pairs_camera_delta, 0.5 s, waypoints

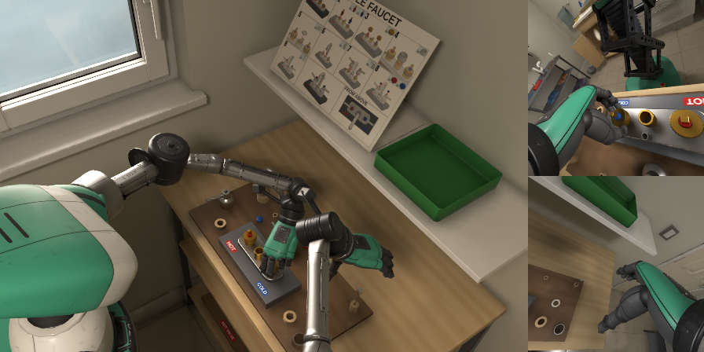R 185 193 1074, -2 69 73, 95 -21 23, 96, tips 15 -12 123, 21 106 124, 4 106 125, -13 107 122, -28 104 102. L 24 230 1365, -3 69 72, 41 -65 64, 33, tips 17 -23 124, 23 -72 125, 6 -69 125, -10 -43 56, -22 -42 51. Base. Camera 1237, 2 -69 -73

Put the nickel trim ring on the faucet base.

R: position x=+0 y=+0 z=+0 | L: position x=+10 y=-12 z=-47 rotation rx=+0.1 ry=-1.7 rz=-1.8 grip=+14 thumb thumb_x=-2 thumb_y=+7 thumb_z=+0 index index_x=+0 index_y=-7 index_z=+0 middle middle_x=+0 middle_y=-8 middle_z=+0 ring ring_x=+0 ring_y=+2 ring_z=+6 little little_x=+1 little_y=+2 little_z=+6 | base forward=+0 left=+0 turn_left=+0.0
